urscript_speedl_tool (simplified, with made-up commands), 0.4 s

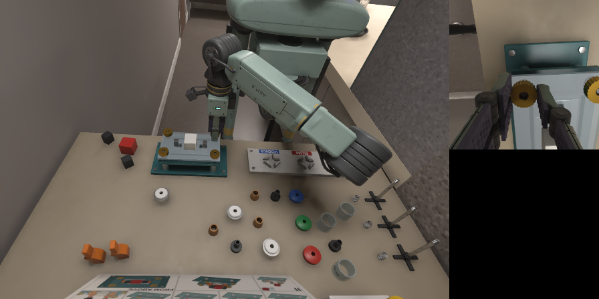R 15 473 514, 0 100 0, -3 0 -100, 26. Base. Camera 571, 7 73 68, 100 -9 0

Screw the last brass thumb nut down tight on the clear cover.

speedl(in_tool([-0.001, 0.000, 0.000, -0.01, -0.01, 2.20]), a=5)
rq_move(211)
set_base([0.000, 0.000, 0.000])
